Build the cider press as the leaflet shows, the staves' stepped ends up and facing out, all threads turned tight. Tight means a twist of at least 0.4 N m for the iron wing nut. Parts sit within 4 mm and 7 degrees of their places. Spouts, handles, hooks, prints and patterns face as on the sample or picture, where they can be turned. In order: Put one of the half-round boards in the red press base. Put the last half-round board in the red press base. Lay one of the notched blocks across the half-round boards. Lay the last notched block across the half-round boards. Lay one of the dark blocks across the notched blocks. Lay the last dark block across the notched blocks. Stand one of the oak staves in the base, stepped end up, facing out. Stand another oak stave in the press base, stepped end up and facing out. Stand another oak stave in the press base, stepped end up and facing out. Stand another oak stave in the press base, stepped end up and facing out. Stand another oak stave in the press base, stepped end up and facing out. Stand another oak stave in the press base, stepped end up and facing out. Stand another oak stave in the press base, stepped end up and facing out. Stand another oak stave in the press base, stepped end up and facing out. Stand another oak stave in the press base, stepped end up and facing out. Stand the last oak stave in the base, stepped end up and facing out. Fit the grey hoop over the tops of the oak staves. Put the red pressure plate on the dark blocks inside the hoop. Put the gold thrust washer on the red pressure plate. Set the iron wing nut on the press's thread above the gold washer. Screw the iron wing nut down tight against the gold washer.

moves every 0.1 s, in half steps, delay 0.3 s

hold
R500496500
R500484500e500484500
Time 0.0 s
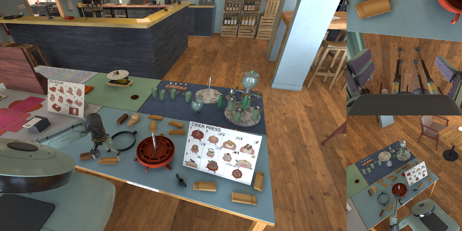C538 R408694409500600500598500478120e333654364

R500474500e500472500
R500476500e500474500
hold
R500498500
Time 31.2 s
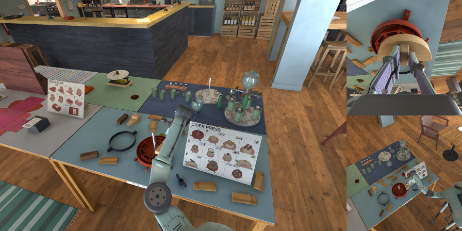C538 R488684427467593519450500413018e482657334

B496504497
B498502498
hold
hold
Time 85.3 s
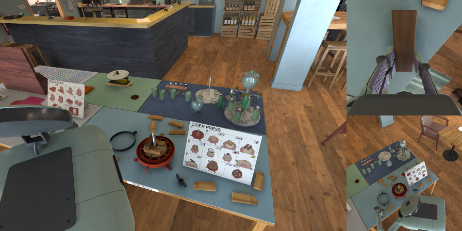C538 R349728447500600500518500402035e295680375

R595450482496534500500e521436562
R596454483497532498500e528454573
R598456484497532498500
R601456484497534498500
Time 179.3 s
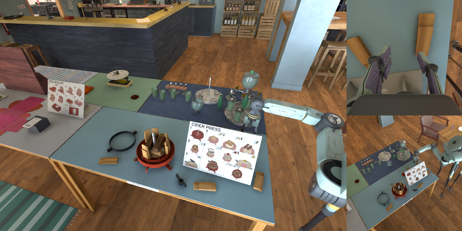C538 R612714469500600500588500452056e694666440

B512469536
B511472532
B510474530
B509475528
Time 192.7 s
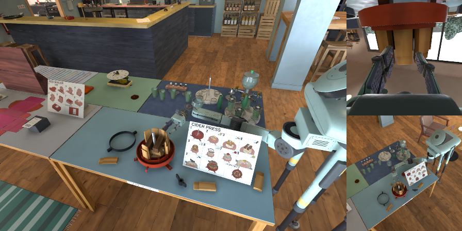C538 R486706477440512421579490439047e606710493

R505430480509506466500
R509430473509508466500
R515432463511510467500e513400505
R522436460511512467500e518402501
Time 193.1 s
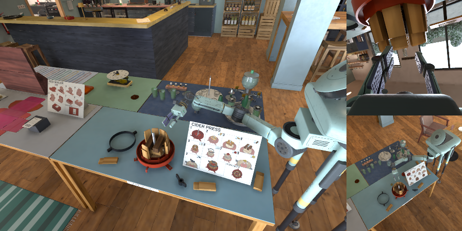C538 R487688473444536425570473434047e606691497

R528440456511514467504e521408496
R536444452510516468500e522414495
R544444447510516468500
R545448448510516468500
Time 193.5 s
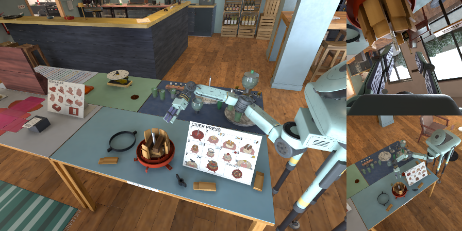C538 R492676465448553433557464427048e610670497

R546450446509516466500
R545454448508516467500e503442476
R543456449509514470500e490464478
R535464458508512475500e484476481
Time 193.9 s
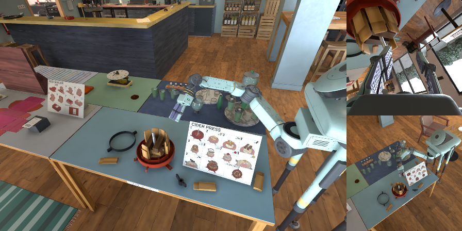C538 R501664454455569444538458417051e615651493

R521476473505508484500e485484486
R510490487502502492500
hold
hold
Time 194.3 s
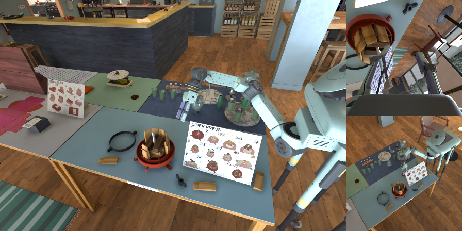C538 R509657445463580452522458412051e613645489

hold
B499501499
B499503497
B497505494
B496507491
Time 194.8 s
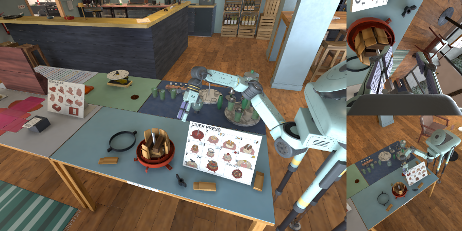C538 R509656445464580452522458412051e612645489

R500498500 B494510488
B493513485
B491515482
B490518478
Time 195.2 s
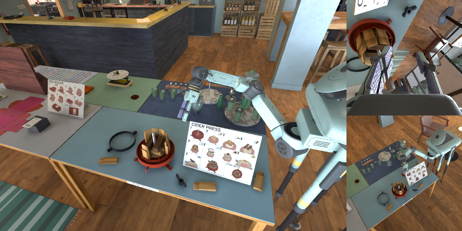C538 R511656446463580453520457412051e615645488

B489520475
B488522473
B487524471
B486526468
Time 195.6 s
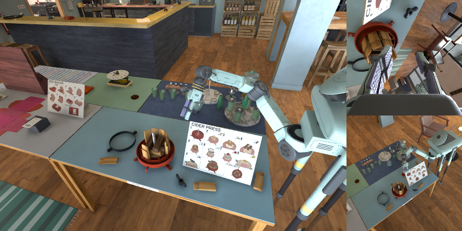C538 R516656449460580455515457411051e623645484

B484529465
B483531463
B482533460
B482534459
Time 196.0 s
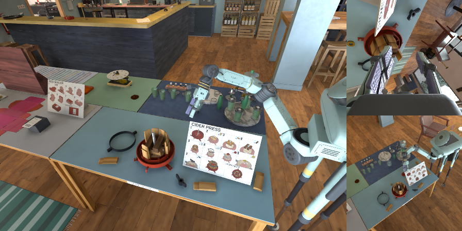C538 R523656454457580459506457410051e634645479

B481536456
B480538454
B479540452
B478542450
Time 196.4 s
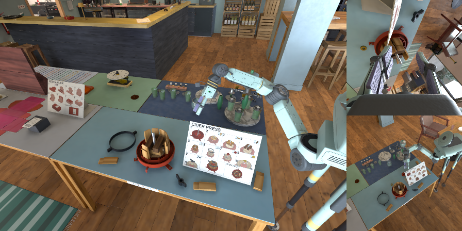C538 R534656459452580465495457410051e647645470

B478542450
B477544448
B477543448
B476545446
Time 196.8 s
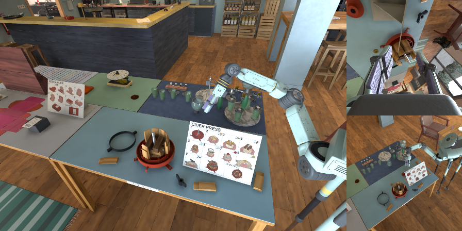C538 R547656463447580472482457411051e661645457

B476546445
B476547444
B476547443
B476547443
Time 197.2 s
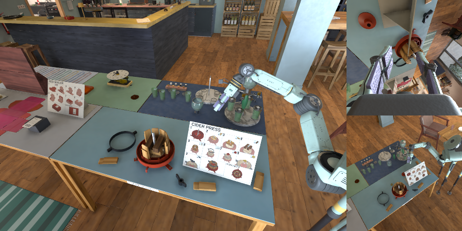C538 R563656465443580481468457415051e674645441

B476546444
B475548443
B475547444
B476546445
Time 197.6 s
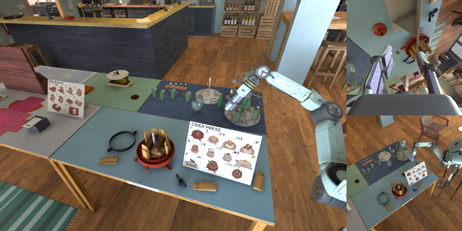C538 R580656465441580491454457422051e685645422

B477546445
B477545445
B477544447
B477543448
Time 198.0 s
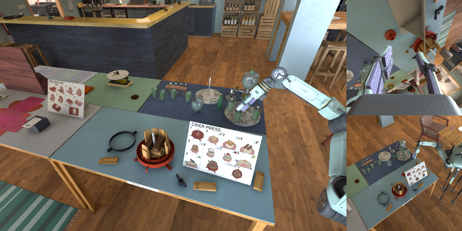C538 R596656462440580501441457431051e692645401

B477543448
B478543449
B479541451
B479539454
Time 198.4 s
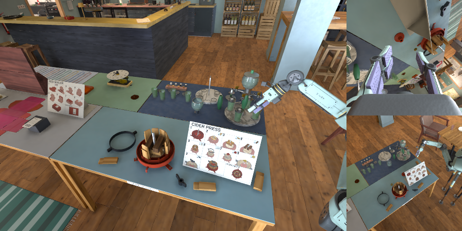C538 R611656457441580511431457442051e696645381

B480536456
B481535457
B482533459
B483532462
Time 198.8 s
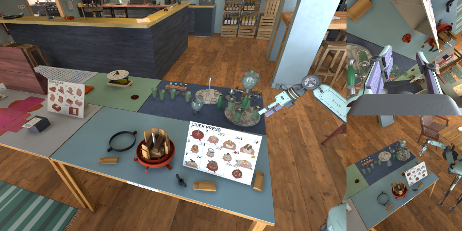C538 R623656449443580519423457452051e696645363

B484530465
B485528466
B486526469
B487524471
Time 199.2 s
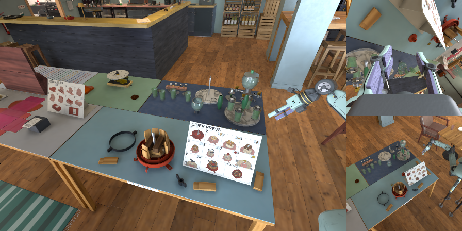C538 R632656442446580526418457462051e695645348

B488521474
B489519476
B491516480
B492514483
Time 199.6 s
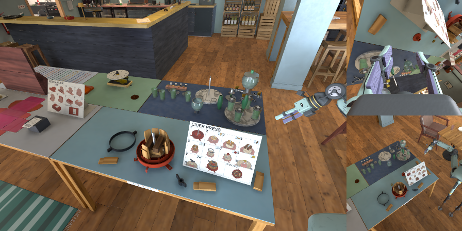C538 R639656436449580531415457470051e692645337

B494512486
B495509489
B496506492
B498503495
